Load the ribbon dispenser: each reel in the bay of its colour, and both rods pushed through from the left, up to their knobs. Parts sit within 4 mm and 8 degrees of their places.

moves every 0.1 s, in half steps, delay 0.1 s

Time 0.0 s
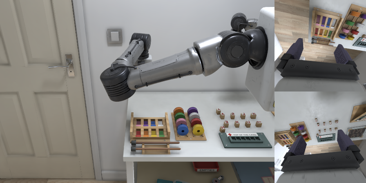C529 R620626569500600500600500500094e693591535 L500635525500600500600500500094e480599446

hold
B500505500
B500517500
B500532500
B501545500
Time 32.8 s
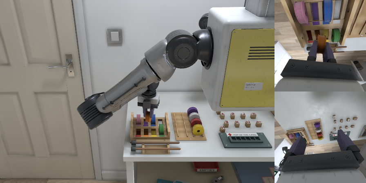C529 R581626570500600500600500500094e655591535 L508678510500600500598500478020e458628446

L490540492500464500500
L498524498500478502500
L500508500
hold
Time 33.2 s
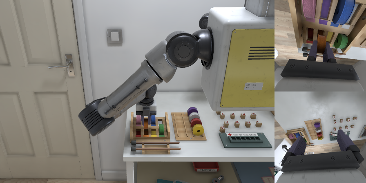C529 R581626570500600500600500500094e655591535 L505685508500600500600500499020e460630440

hold
L500518500
L500538500
L502540498
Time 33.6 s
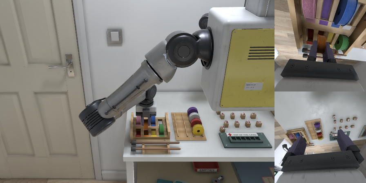C529 R581626570500600500600500500094e655591535 L505687508500600500600500499020e460631440

L500530500500500500510
L500518500500500500508
hold
hold
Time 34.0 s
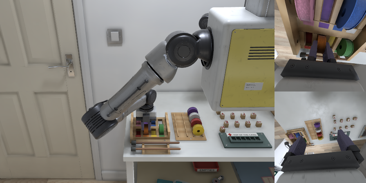C529 R581626570500600500600500500094e655591535 L505693507500600500600500499020e463633439

hold
hold
hold
hold
L500478500500508500500
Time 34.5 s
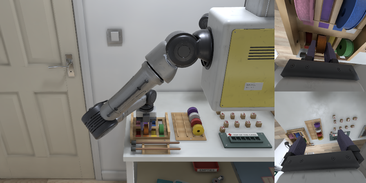C529 R581626570500600500600500500094e655591535 L505693507500600500600500499028e463633439

L500456500500518500510
L508444500500528500500
L525446501500536500500
L545464501500538498500
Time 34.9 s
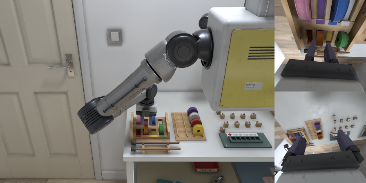C529 R581626570500600500600500500094e655591535 L506685507500600501599500486028e459629441

L561484500500540500500
L569496501500540500500
L569500501498538500500
L567500501498538500500
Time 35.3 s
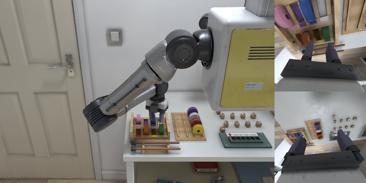C529 R581626570500600500600500500094e655591535 L520680508500600500589500455038e462632448

L569500501500540500500
L569500501500540500500
L569500501500538498500
L567500501500538498500
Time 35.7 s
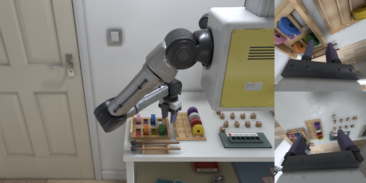C529 R581626570500600500600500500094e655591536 L535680508500600500572500430038e470639456

L569500501500540500500
L569500501500540500500
L569500501500538500500
L567500499500538500500
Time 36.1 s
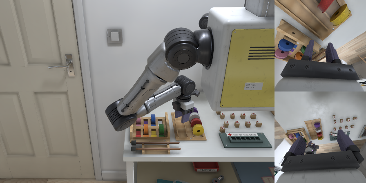C529 R581626570500600500600500500094e655591535 L548680508500600500551500414038e479644465

L567502501500538500500
L567508501500540500500
L563514500500540498500
L545522499500538498500
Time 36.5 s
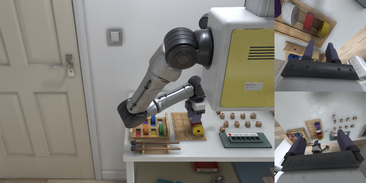C529 R581626570500600500600500500094e655591535 L563681508499600500524500403038e490648474

L524526499500536500500
L508518500500522500500
hold
hold
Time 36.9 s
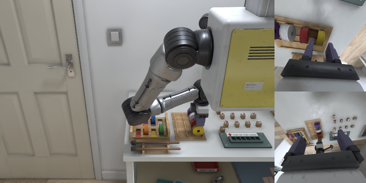C529 R581626570500600500600500500094e655591535 L570686508500600500499500400038e494648478

L500500500500500500500
L500504500
L500522500
L498538500500500500494
L498540500
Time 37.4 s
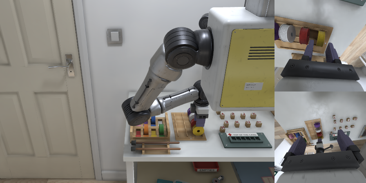C529 R581626570500600500600500500094e655591535 L570688508500600500499500400038e494648478

L500532500
L500518500
hold
hold
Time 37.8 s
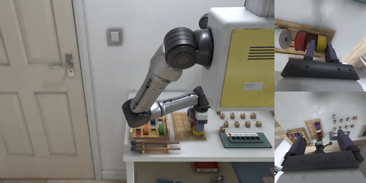C529 R581626570500600500600500500094e655591535 L569695508500600500499500400032e494649476

L500498500500500500483
hold
hold
L500500500500500500492
